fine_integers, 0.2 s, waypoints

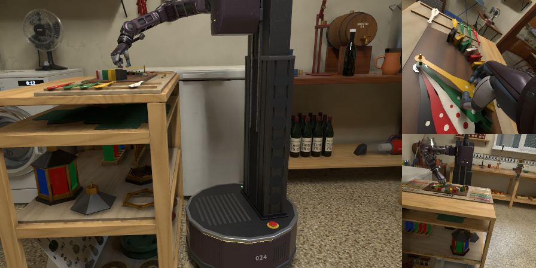R 486 -213 885, -13 10 -99, 64 77 0, 12, tips 14 21 91, 15 54 92, 5 37 58, -8 35 51, -18 34 47. Base. Camera 419 1175 944, -19 -94 -27, -98 20 -2
48610,-21260,88493,-10126,-28104,-774,1237,1365,2075,9125,1481,5428,9193,533,3717,5792,-809,3463,5136,-1813,3391,4679,0,0,0

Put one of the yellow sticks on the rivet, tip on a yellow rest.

48648,-21288,87385,-10132,-28101,-782,914,1333,2204,9024,1483,5135,9126,534,3723,5791,-811,3470,5114,-1795,3397,4686,-9,-2,-3
